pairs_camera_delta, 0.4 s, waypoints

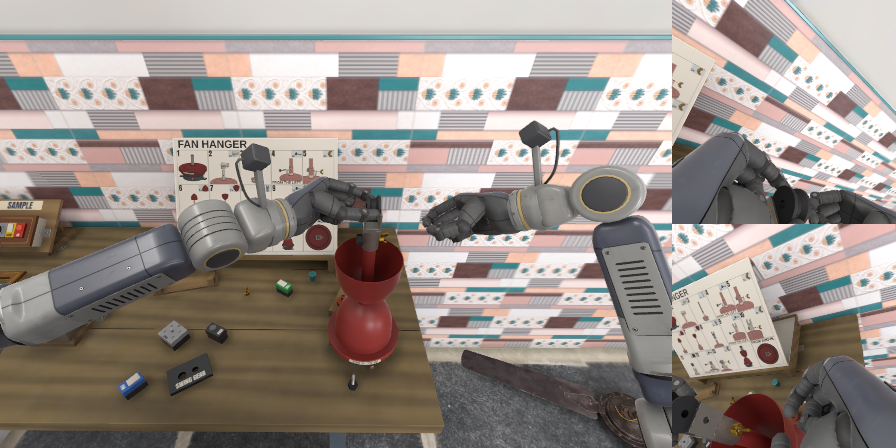R 148 11 514, -86 47 20, 5 -32 95, 6, tips 17 32 107, 18 63 108, 7 43 74, -10 40 66, -22 39 59. L 54 -29 484, 97 18 14, 0 60 -80, 13, tips 15 -27 124, 15 -66 125, 7 -44 66, -10 -42 59, -21 -41 54. Base. Head 0 36. Camera 1381, 0 -81 -59

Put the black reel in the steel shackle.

R: position x=+0 y=-1 z=+0 grip=-1 thumb thumb_x=+0 thumb_y=+0 thumb_z=+0 index index_x=+0 index_y=+0 index_z=+0 middle middle_x=+0 middle_y=+0 middle_z=+0 ring ring_x=+0 ring_y=+0 ring_z=+0 little little_x=+0 little_y=+0 little_z=+0 | L: position x=+0 y=+12 z=+8 rotation rx=+0.0 ry=-0.5 rz=+0.6 grip=-13 thumb thumb_x=+1 thumb_y=-5 thumb_z=-1 index index_x=+1 index_y=+5 index_z=-1 middle middle_x=+0 middle_y=+0 middle_z=+0 ring ring_x=+0 ring_y=+0 ring_z=+0 little little_x=+0 little_y=+0 little_z=+0 | base forward=+0 left=+0 turn_left=-0.1 | head pan=+0.3 tilt=+0.7
